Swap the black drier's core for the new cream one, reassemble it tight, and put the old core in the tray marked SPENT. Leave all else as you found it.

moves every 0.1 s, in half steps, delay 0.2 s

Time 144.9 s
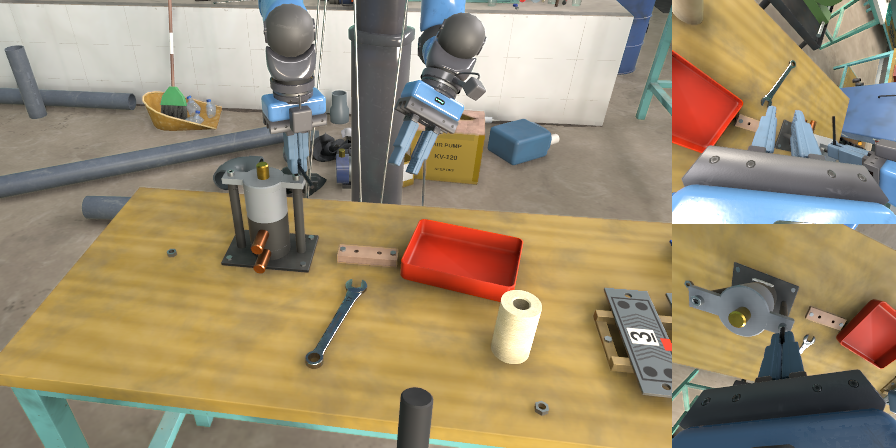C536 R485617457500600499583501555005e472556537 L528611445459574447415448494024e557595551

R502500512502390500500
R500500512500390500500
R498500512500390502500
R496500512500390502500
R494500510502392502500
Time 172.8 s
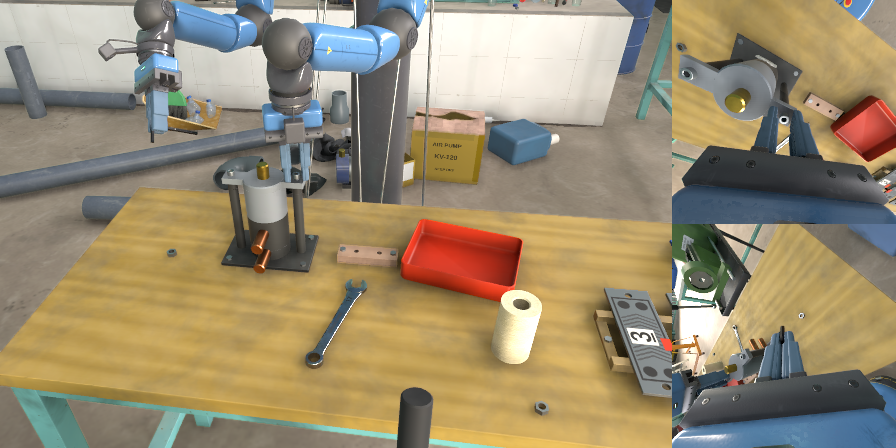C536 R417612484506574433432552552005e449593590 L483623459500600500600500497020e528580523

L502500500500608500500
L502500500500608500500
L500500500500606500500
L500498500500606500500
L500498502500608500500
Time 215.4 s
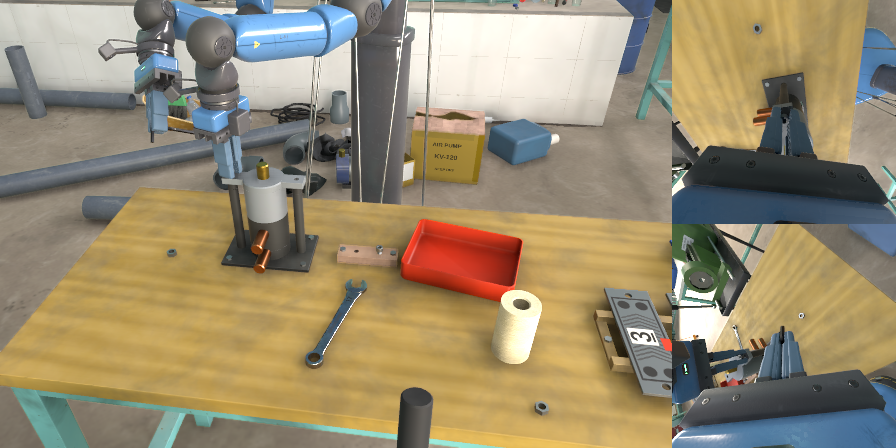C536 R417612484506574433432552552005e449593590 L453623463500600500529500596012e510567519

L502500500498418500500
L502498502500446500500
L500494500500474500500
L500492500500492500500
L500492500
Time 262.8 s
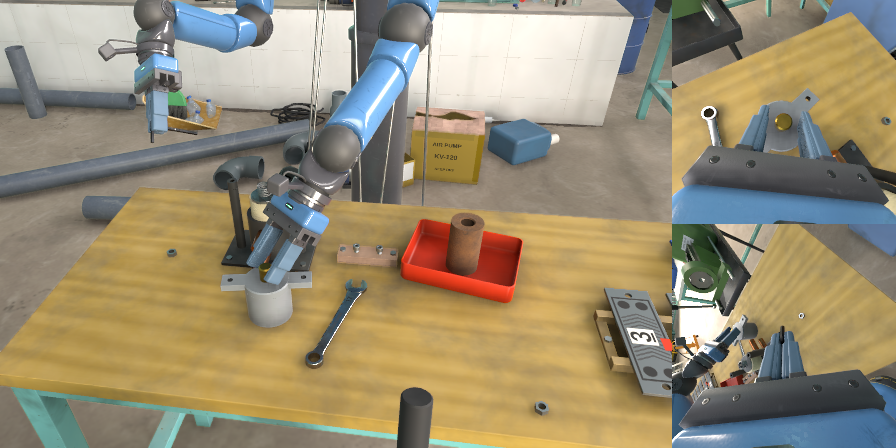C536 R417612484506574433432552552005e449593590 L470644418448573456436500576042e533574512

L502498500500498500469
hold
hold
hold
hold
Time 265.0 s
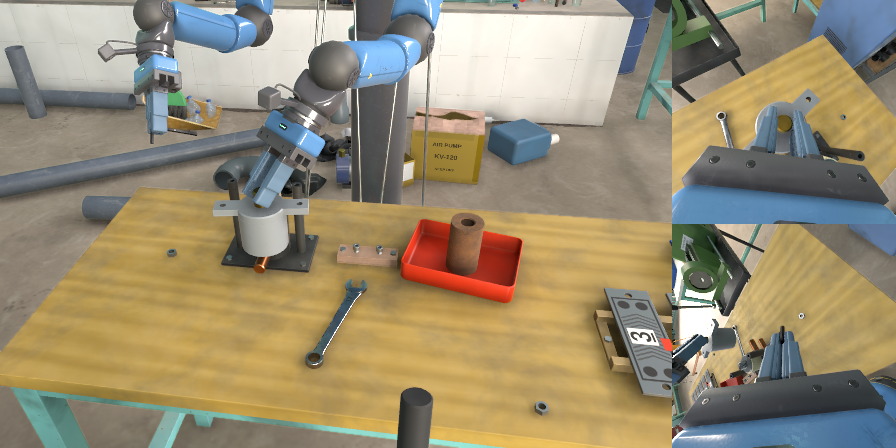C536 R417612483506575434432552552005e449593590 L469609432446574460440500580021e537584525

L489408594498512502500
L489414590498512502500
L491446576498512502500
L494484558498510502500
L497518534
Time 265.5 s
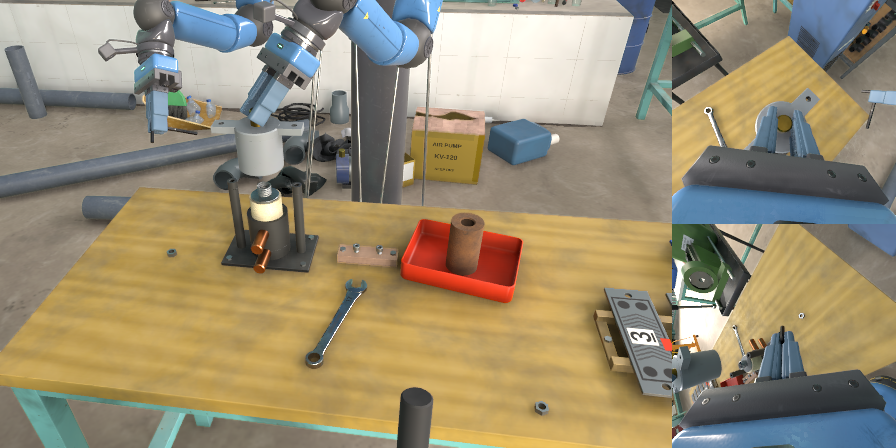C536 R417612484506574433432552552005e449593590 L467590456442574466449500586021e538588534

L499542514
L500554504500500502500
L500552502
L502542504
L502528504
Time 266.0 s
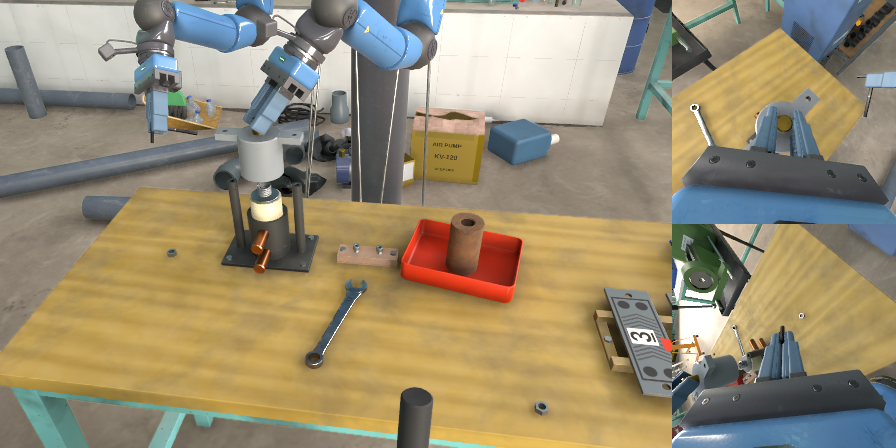C536 R417612484506574434432552552005e449593590 L466604460441573467451500587021e542591541

L502514504
L502504504
L502498502
hold
hold
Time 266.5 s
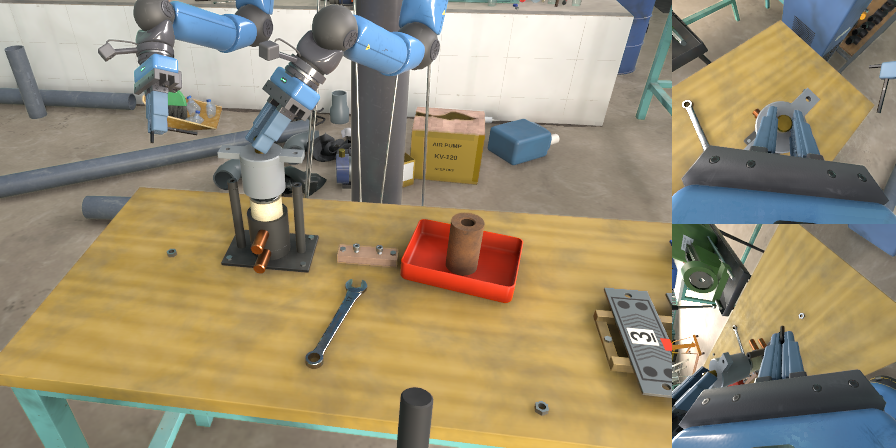C536 R417612484506574434432552552005e449593590 L466608460441573467451500587021e543592543

L502492502
hold
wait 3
L502508504500502500500
L500524504500504500500
L502536504500504500500
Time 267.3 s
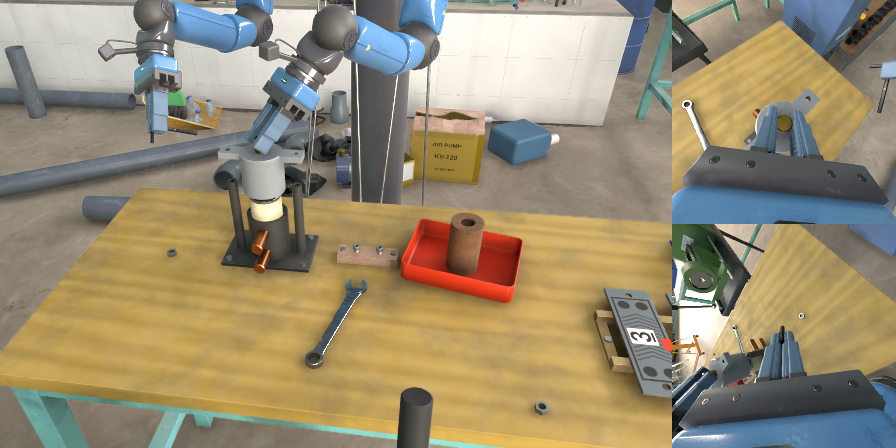C536 R417612484506574434432552552005e449593590 L466610460440573467452500588021e543592543

L502538502
L504532502
L502522504
L502514504
L502510504
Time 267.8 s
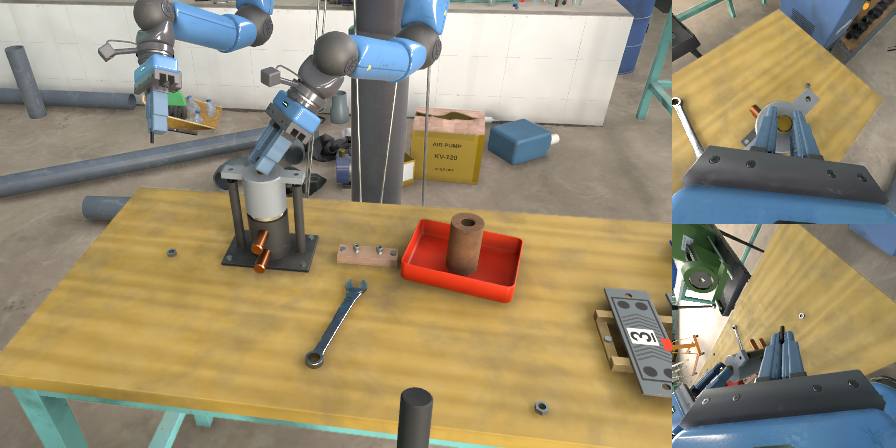C536 R417612484506574434432552552005e449593590 L466620460440574468453500588021e544592544

hold
hold
hold
L500504502500500500519
hold
hold
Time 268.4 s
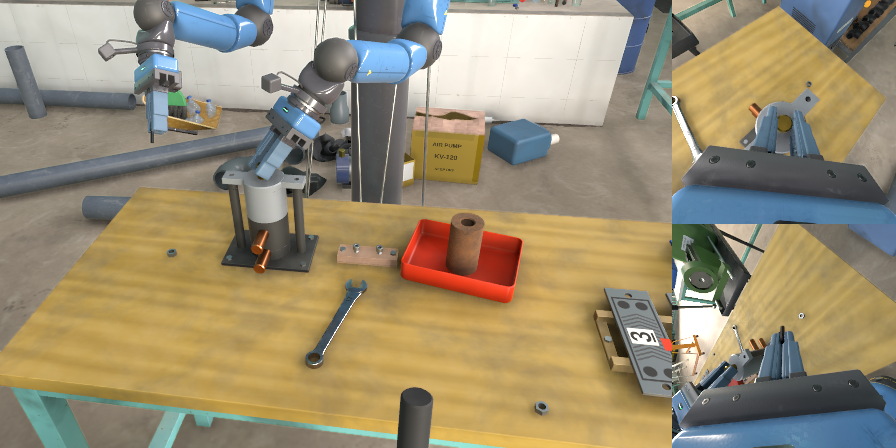C536 R417612484506574433432552552005e449593590 L466621460440573468453500588021e544592545

hold
hold
hold
hold
hold
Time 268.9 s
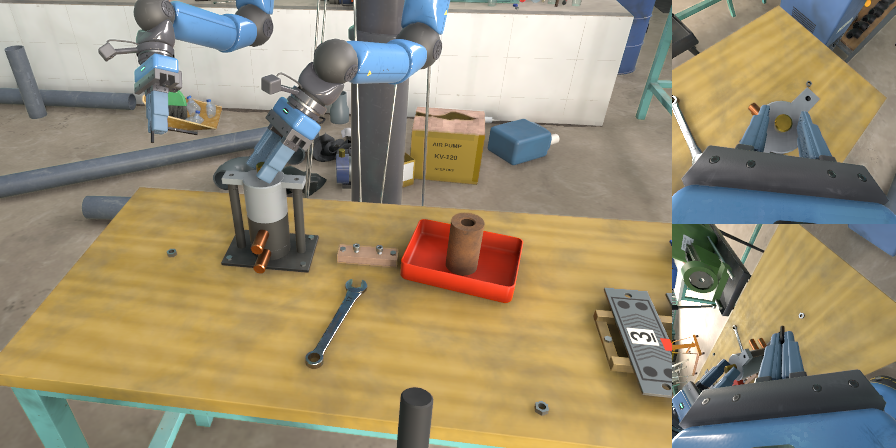C536 R417612484506574433432552552005e449593590 L466621460440573468453500588040e544592545

L506494502
L516482507
L528470511
L538464511500498498500
L558470502500494492500
L583482485501488486500
L601500474505482478486
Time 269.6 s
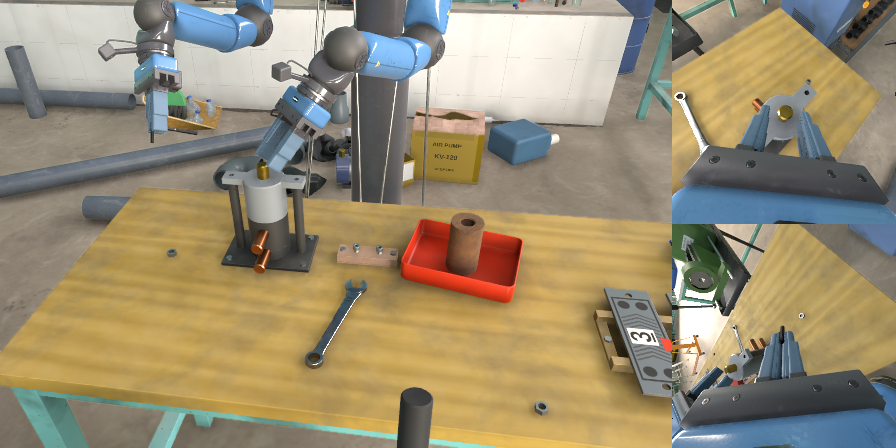C536 R417612484506574433432552552005e449593590 L475614462443575467451501587040e547593547

L609520468511480470500
L605542472517484465480
L591568479527488459500
L568586488534492457500
L544596498538496457500
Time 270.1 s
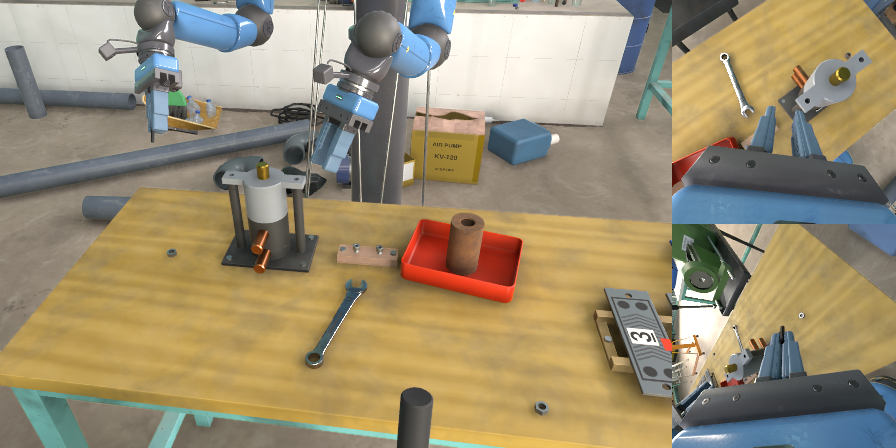C536 R417612484506574433432552552005e449593590 L500620456467589469441506580020e548592542

L528592503535500465500
L516578505529502475500
L508566504519502485500
L502560504506500492500
L502550504
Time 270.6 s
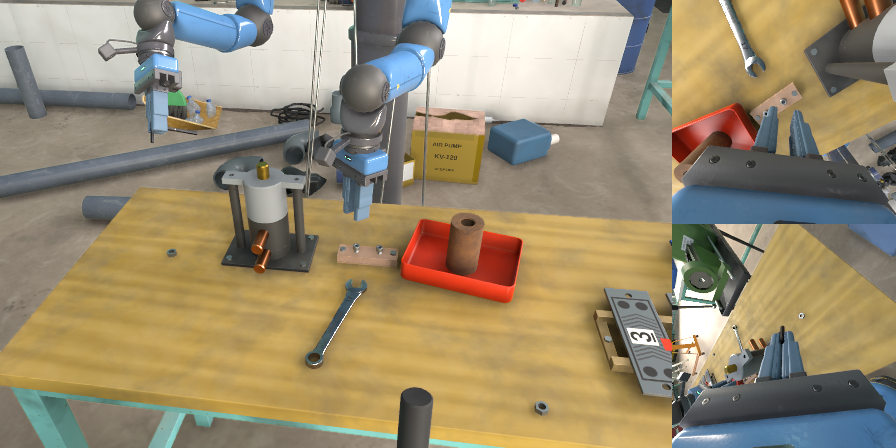C536 R417612484506574434432552552005e449593590 L510646455499600500441500581020e542587529

L500536502500500500500
L500522500
L500514498
hold
L500500500
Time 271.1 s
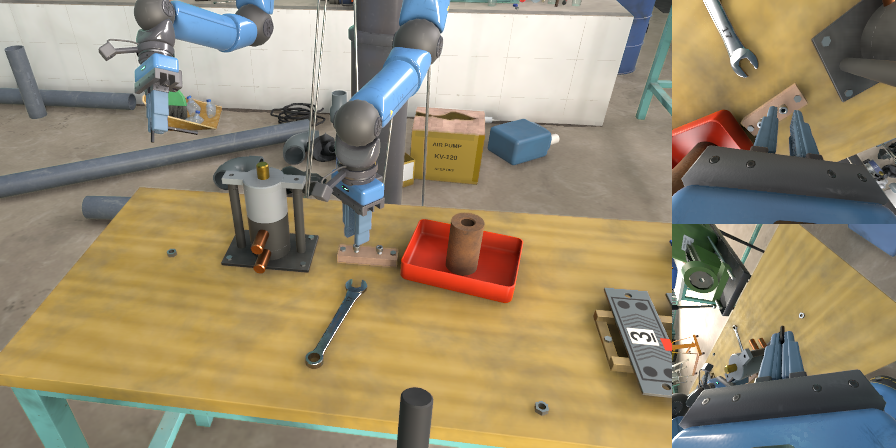C536 R417612484506574433432552552005e449593590 L510655456500600500441500580020e542586528

hold
L500500502
hold
hold
hold
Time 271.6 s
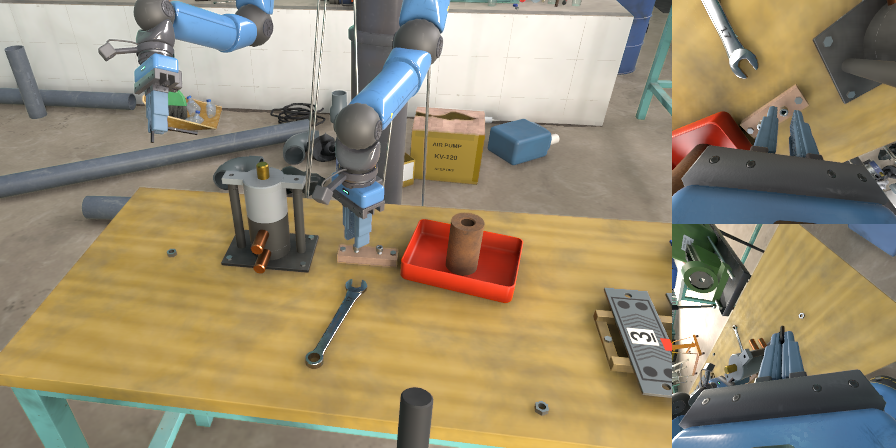C536 R417612484506574433432552552005e449593590 L510656456500600500441500580020e542586528

L500508498
L500518498
L500520500
L500518500
hold
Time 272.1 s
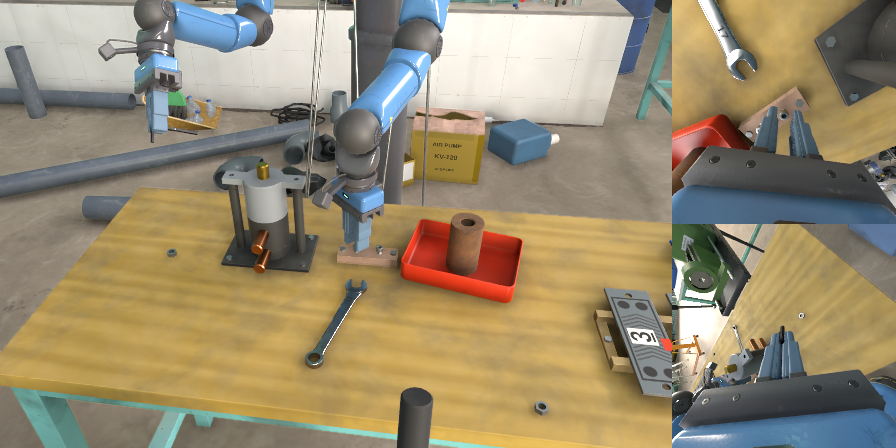C536 R417612484506574433432552552005e449593590 L510659455500600500441500580020e541586528

L500502500
hold
L500500502500500500479
hold
hold
hold
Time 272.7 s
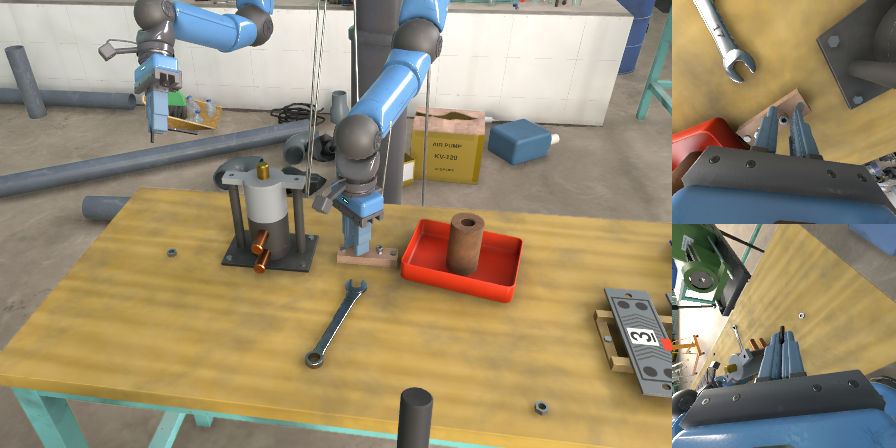C536 R417612484506574433432552552005e449593590 L510660455500600500441500580014e541586527

hold
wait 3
L500488500
L500476500500498500500
L500466500500494500500
L500458500500492500500
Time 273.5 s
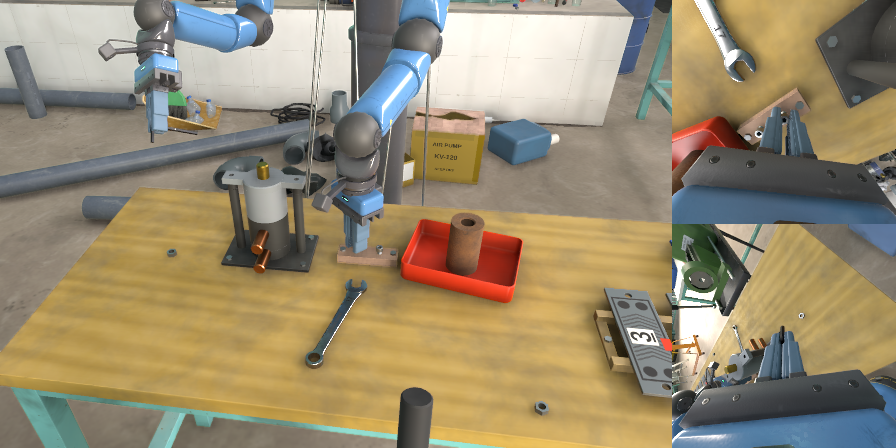C536 R417612484506574433432552552005e449593590 L510657455500600500440500580012e542586528

L500436500500492500500
L500416500500492500500
L496402500500492500500
L490396502500494500500
L476398503498498500500
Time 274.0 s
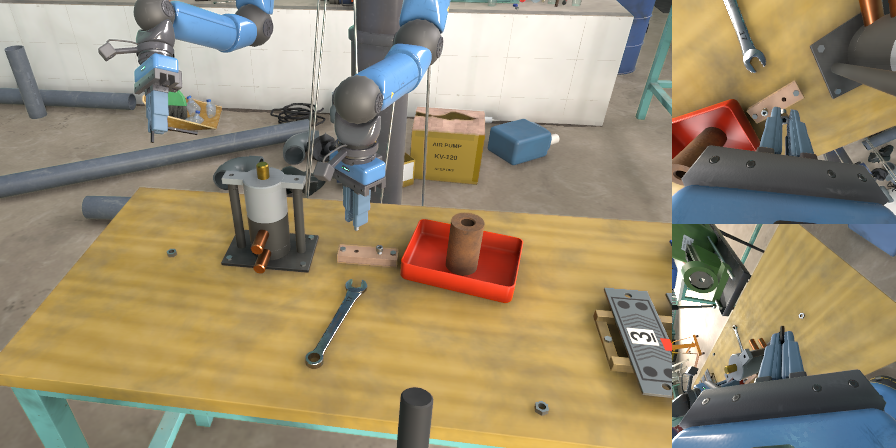C536 R417612484506574433432552552005e449593590 L509636455499600499434500575012e542587529

L458404504496502502500
L436420502494506504500
L420436495492508506500
L406460489498508502500
L400480484508508496500
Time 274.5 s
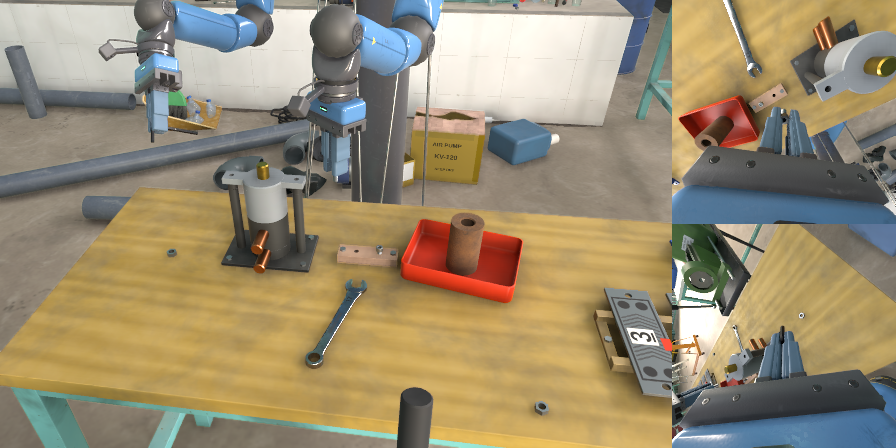C536 R417612484506574433432552552005e449593590 L496615455497600494436502577012e535583525

L397490482508508494500
L396494486506508496500
L400498508502510498500
L407502533500512502500
L420506551500512502500
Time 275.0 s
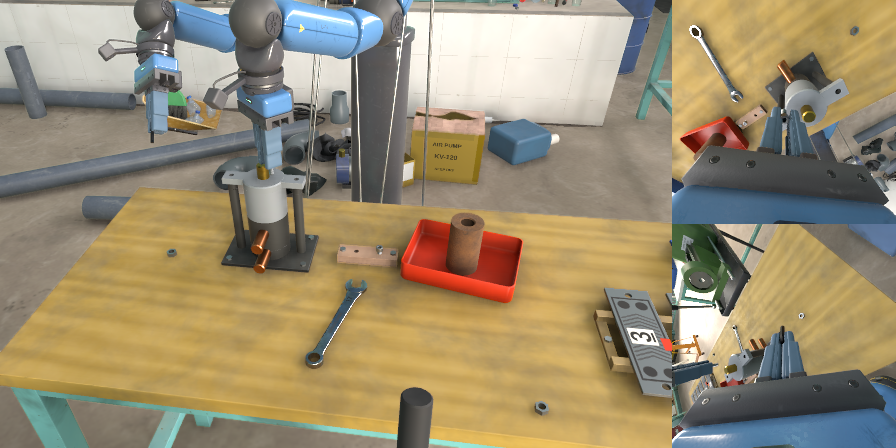C536 R417612484506574434432552552005e449593590 L468612453501600500443500582012e517568514

L436508556500508502500
L463514539500504500500
L487520516
L498518502
L500512500500498502500
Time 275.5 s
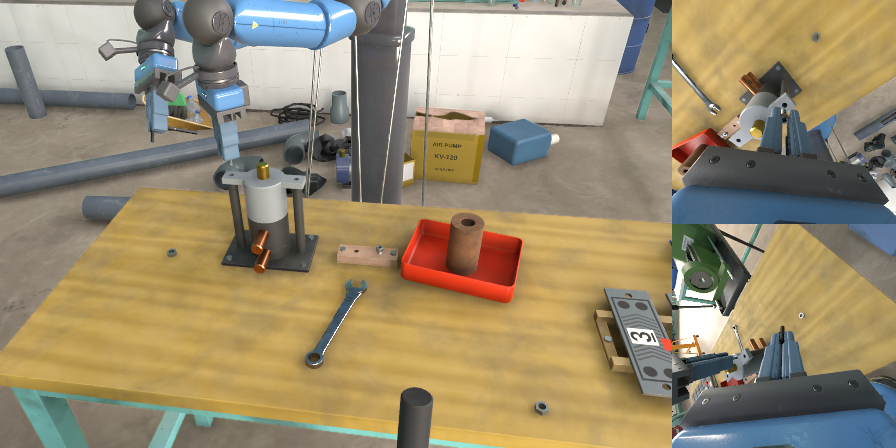C536 R417612484506574433432552552005e449593590 L453615464500600500448500586012e510566519

hold
hold
hold
hold
hold
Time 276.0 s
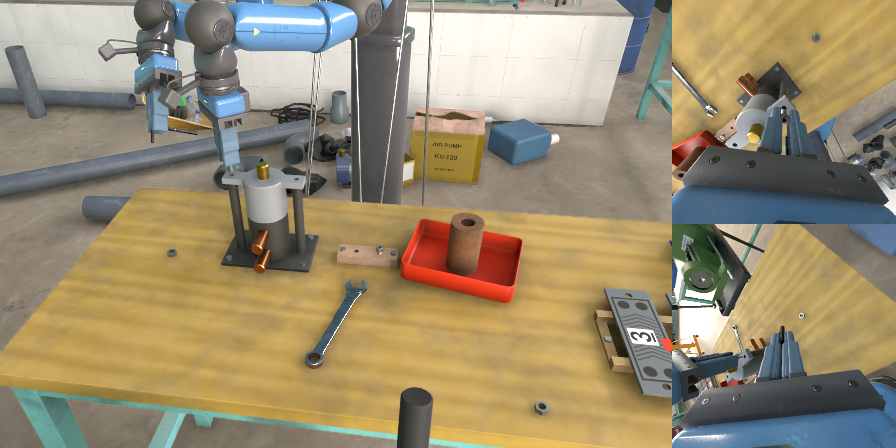C536 R417612484506574433432552552005e449593590 L453617464500600500447500585012e510567519

hold
hold
L502506500
L502512500
L500514502
L500514502
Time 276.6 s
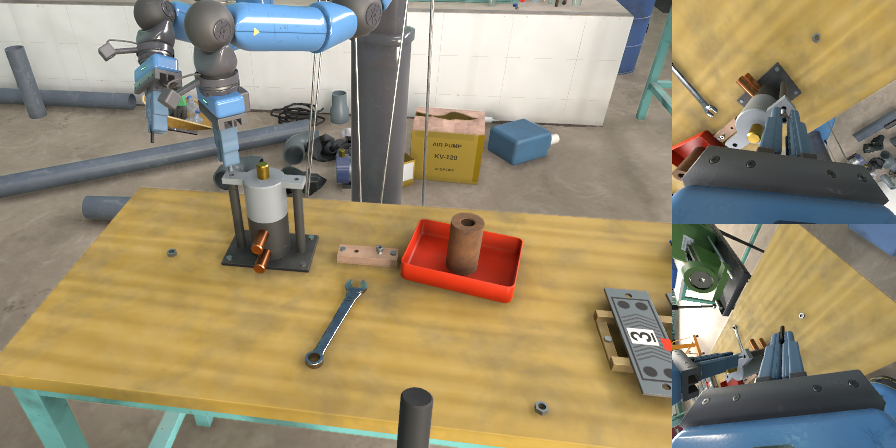C536 R417612484506574433432552552005e449593590 L453618463500600500447500585012e511567519

L500514500
L500512500
L500510500
L502510500
hold
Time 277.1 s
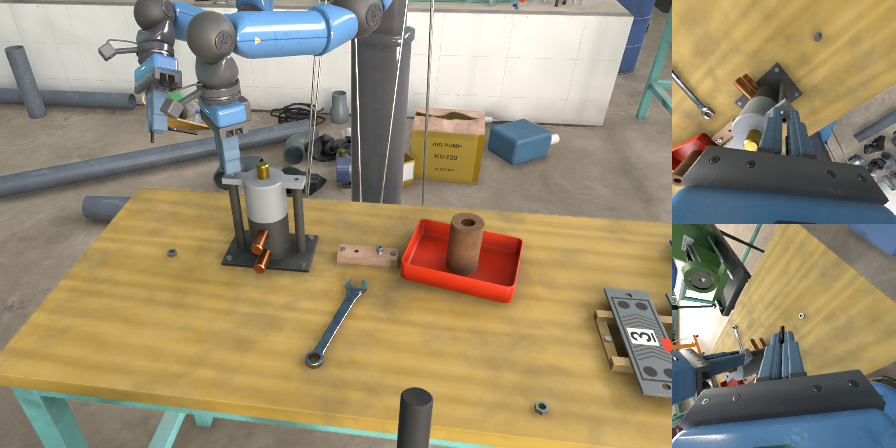C536 R417612484506574433432552552005e449593590 L453622464500600500447500585012e511567519

hold
L500502500500524498500
L500500500500550498500
L500500500500578500500
L500500500500600500500
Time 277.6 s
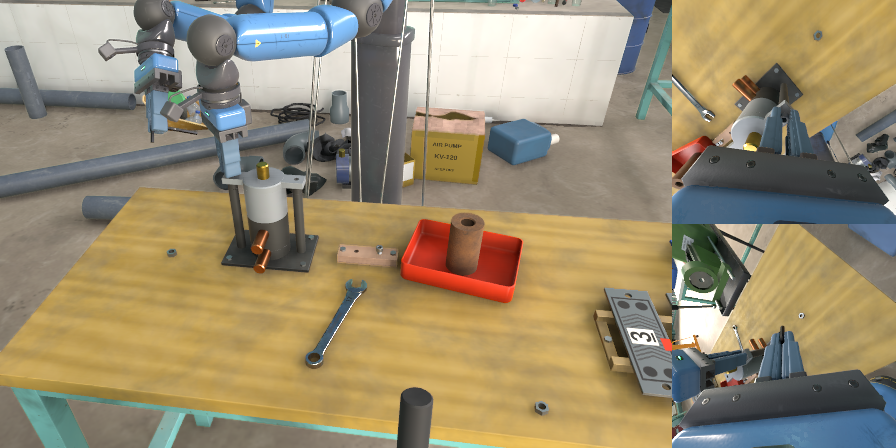C536 R417612484506574433432552552005e449593590 L453622463500600500458500591012e510567519

L500500500500608500500
L500500500500610500500
L500500500500610500500
L500500500500608500500
L500500500500610500500
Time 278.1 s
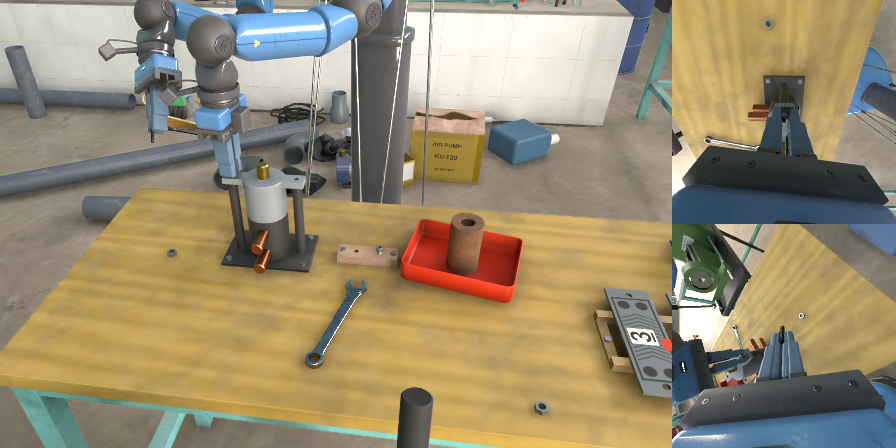C536 R417612484506574433432552552005e449593590 L453622463500600500559500581012e510567519

L500500500500610500500
L500500500500610500500
L500500500500610500500
L500500500500610500500
L500500500500610500500
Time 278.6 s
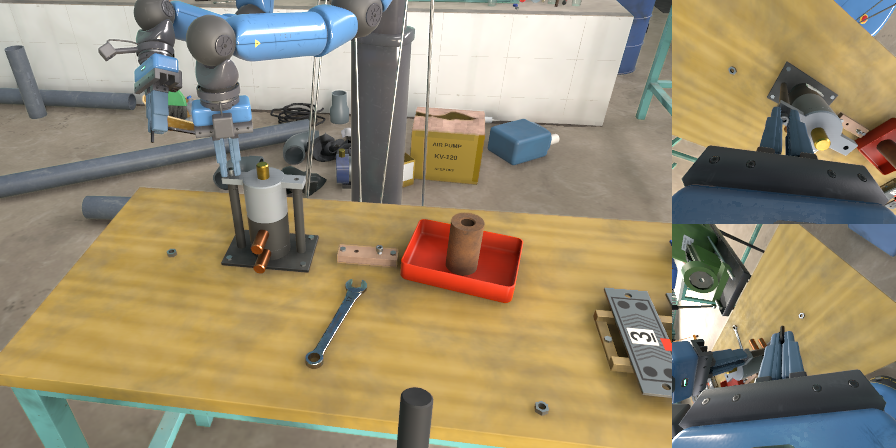C536 R417612484506574433432552552005e449593590 L453623463500600500600500501012e511567519

L500500500500610500500
L500500500500610500500
L500500500500610500500
L500500500500610500500
L500500500500608500500
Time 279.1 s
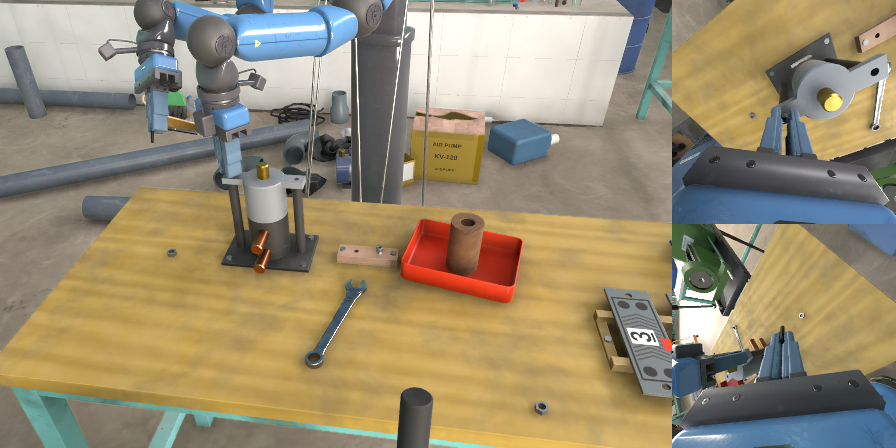C536 R417612484506574433432552552005e449593590 L453623463500600500551500414012e511567519

L500500500500610500500
L500500500500610500500
L500500500500610500500
L500500500500610500500
L500502500500610500500
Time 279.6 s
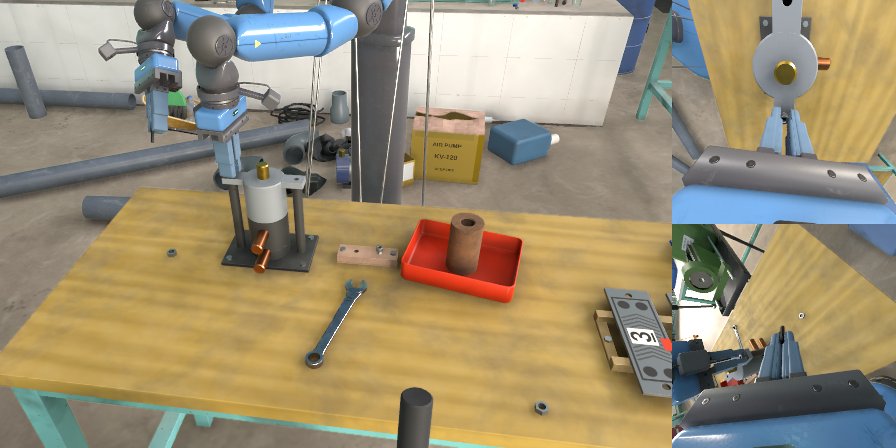C536 R417612484506574433432552552005e449593590 L453623463500600500451500413012e511567519

L500502500500610500500
L500502500500610500500
L500502500500610500500
L500502500500606500510
L500502500500586500508
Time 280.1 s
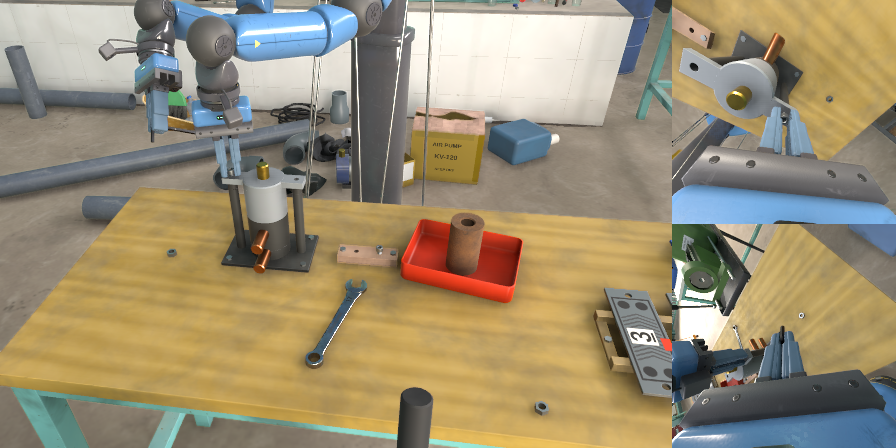C536 R417612484506574433432552552005e449593590 L453623463500600500400500509012e510567519

L500502500500562500500
L500502500500534500500
hold
hold
hold
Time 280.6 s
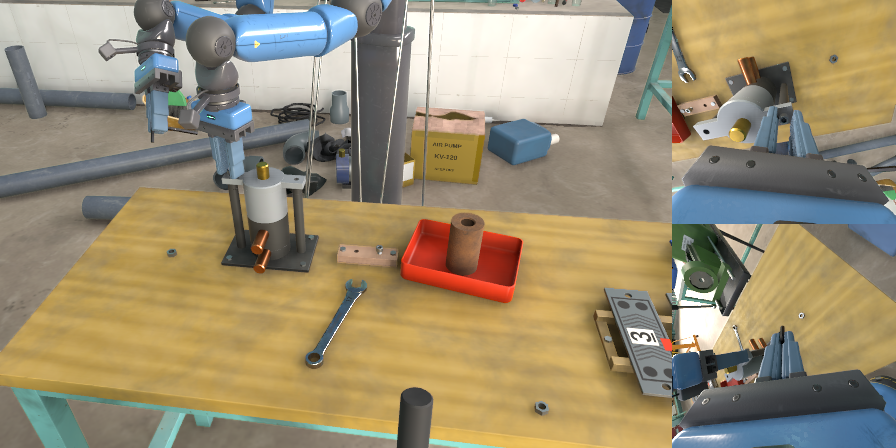C536 R417612484506574433432552552005e449593590 L453623463500600500416500555020e510567519

hold
hold
L502498500500478500500
L502498500500450500500
L500498502500422500500
L500498502500402500500
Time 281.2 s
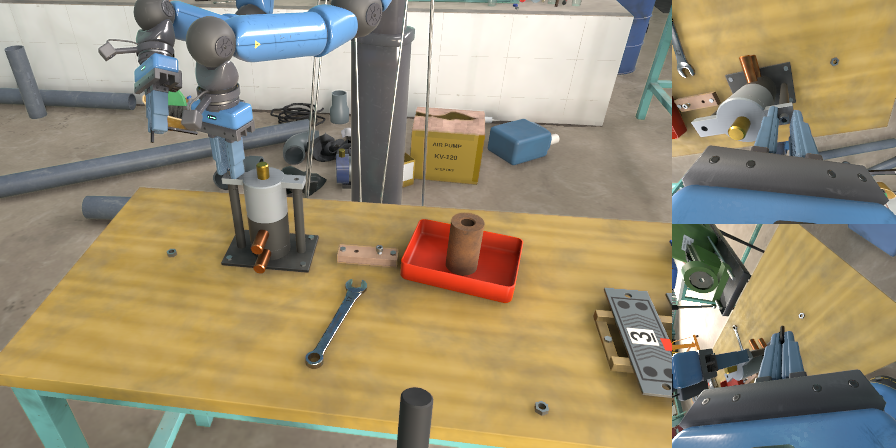C536 R417612484506574433432552552005e449593590 L454623463500600500408500538020e511567519

L500498500500392500500
L500498500500390500500
L500498500498390500500
L500498500500390500500
L500498500500390500500
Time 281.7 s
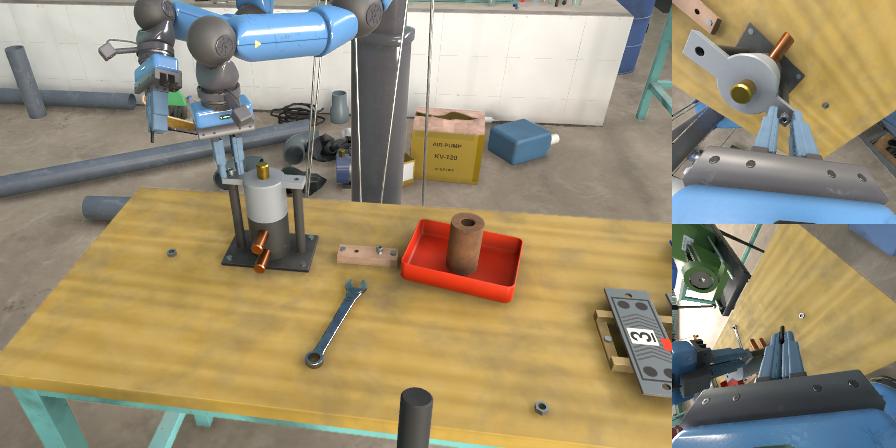C536 R417612484506574433432552552005e449593590 L453623464500600500424500435020e511567519

L500498500500390500500
L500500502500390500500
L502500500500390500500
L502500500500390500500
L500498500500390500500
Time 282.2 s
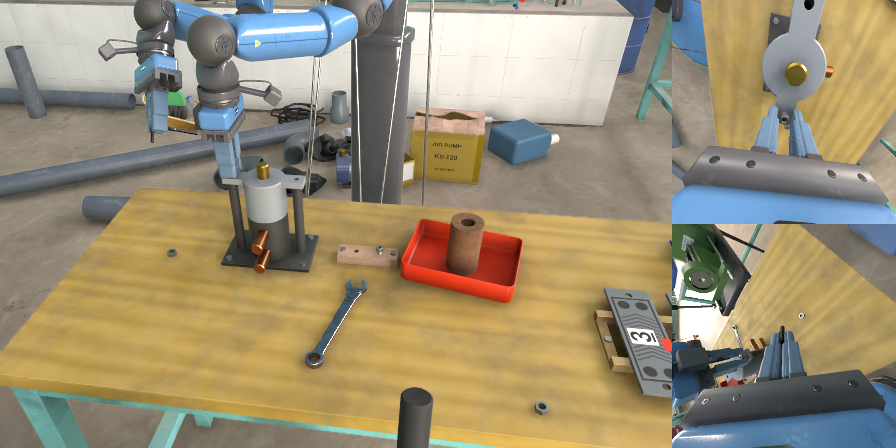C536 R417612484506574433432552552005e449593590 L453623463500600500507500400020e511567519

L500498500500390500500
L500498500500390500500
L500500502500390500500
L500498502500390500500
L500498500500390500500
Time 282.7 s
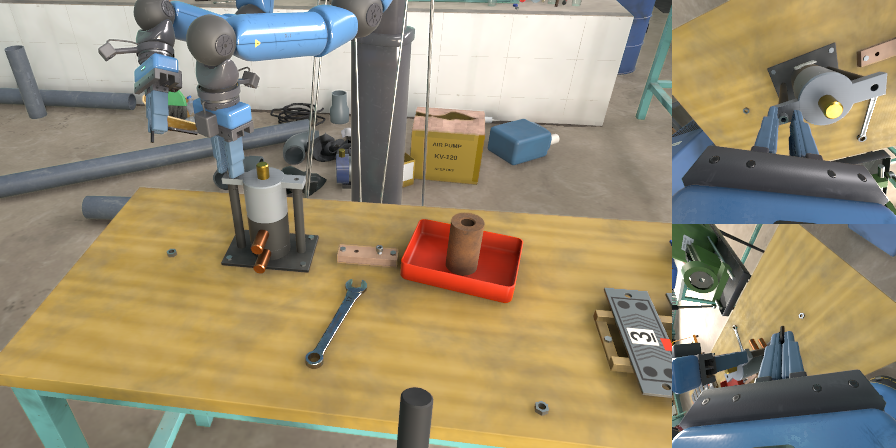C536 R417612484506574433432552552005e449593590 L453622463500600500590500456020e511567519

L500498500500390500500
L502500500500392500500
L500500500500392502500
L500498500500390502500
L500498500500390500500
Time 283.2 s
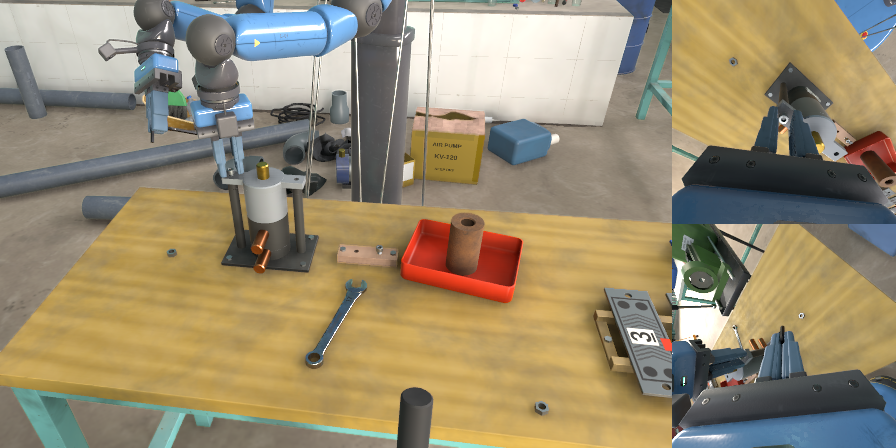C536 R417612484506574433432552552005e449593590 L453622463500600500584500555020e511567519

L502500502500390500500
L500500502500390500500
L500498500500390500500
L500498500500394500480
L500498500500412500500
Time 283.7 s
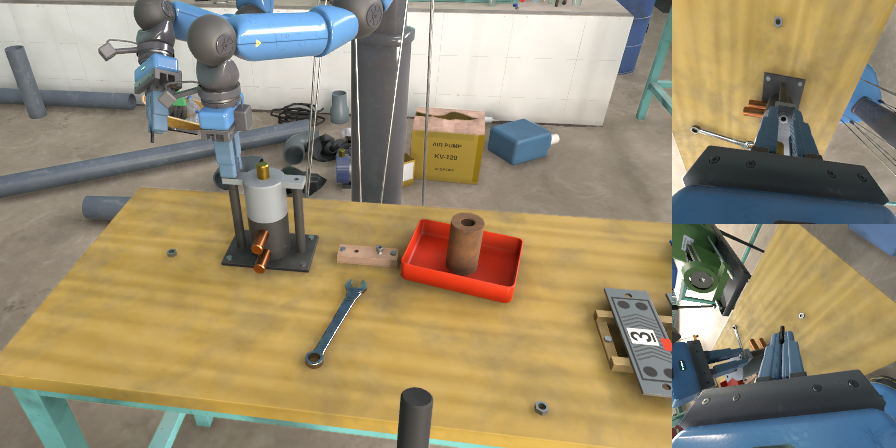C536 R417612484506574433432552552005e449593590 L453622463500600500485500599020e511567519

L500500500500440500500
L500500500500490500500
L502500502500538500500
L502498500500576500500
L502498500500598500500
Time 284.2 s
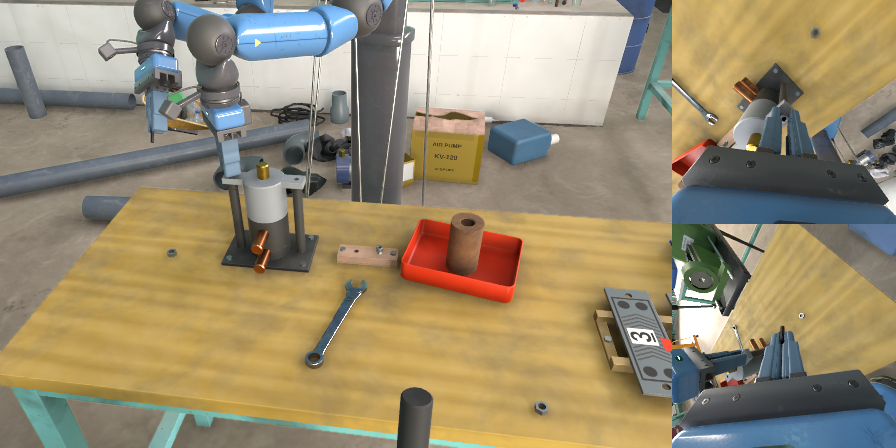C536 R417612484506574433432552552005e449593590 L453622463500600500464500593012e511567519

L500498502500608500500
L500498502500610500500
L500498502500610500500
L502498502500610500500
L502498502500610500500
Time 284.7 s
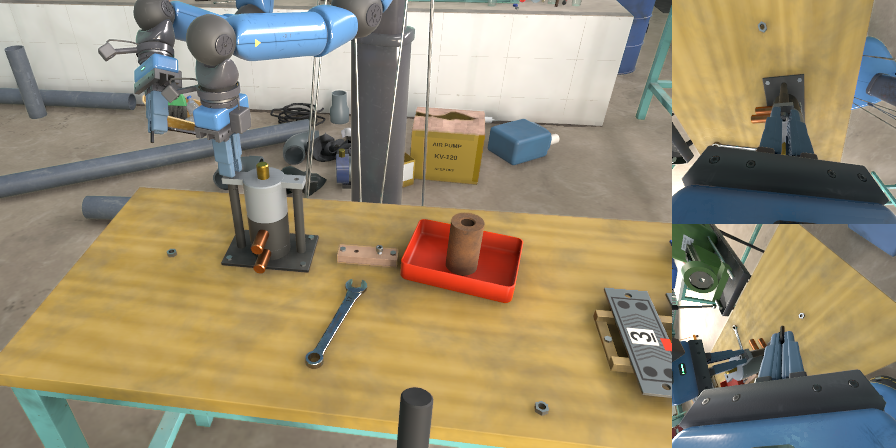C536 R417612484506574433432552552005e449593590 L453622463500600500558500581012e511567519

L502498502500610500500
L502498502500610500500
L502498502500610500500
L502498502500610500500
L502498502500610500500
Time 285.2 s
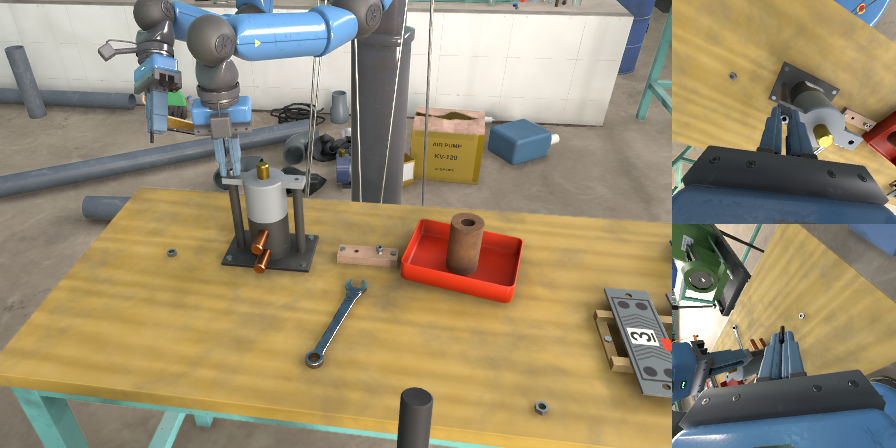C536 R417612484506574433432552552005e449593590 L453622463500600500598500480012e511567519

L502498502500610500500
L502498502500610500500
L502498502500610500500
L502500502500610500500
L502500502500608500500
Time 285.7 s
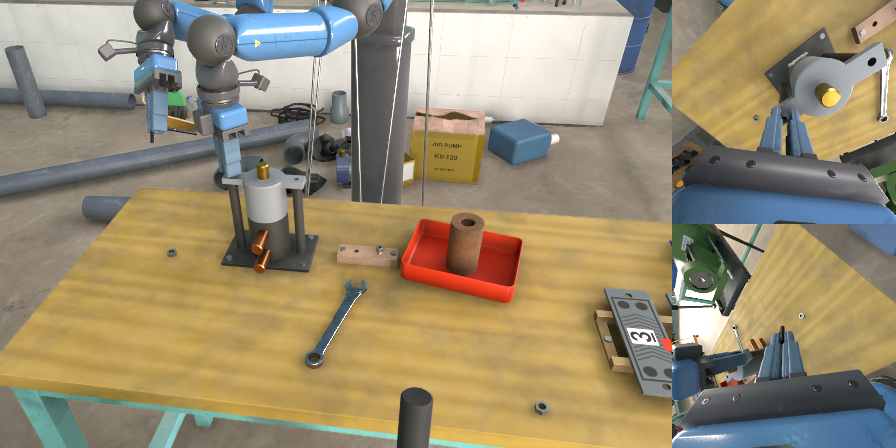C536 R417612484506574433432552552005e449593590 L453622463500600500541500409012e511567519

L502500502500610500500
L502500502500610500500
L502500500500610500500
L502500500500610500500
L502500500498610500500
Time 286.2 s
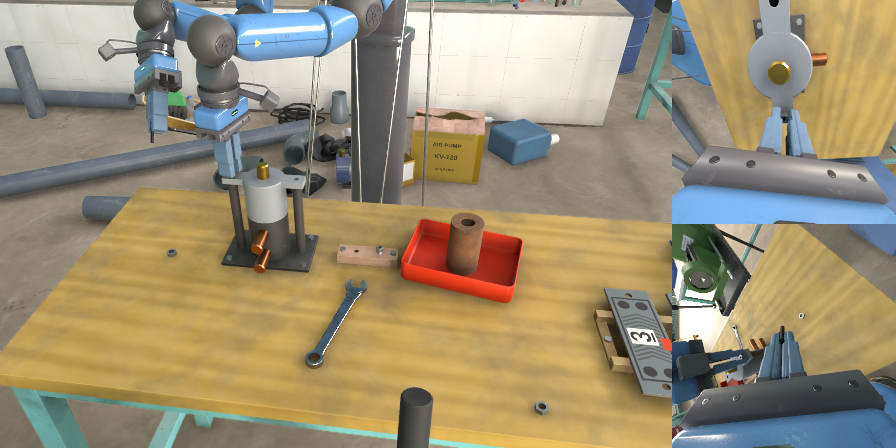C536 R417612484506574433432552552005e449593590 L453622463500600500442500418012e511567519

L502500500498610500500
L502500500500610500500
L502500500500610500500
L502500500500604500510
L502500500500586500508
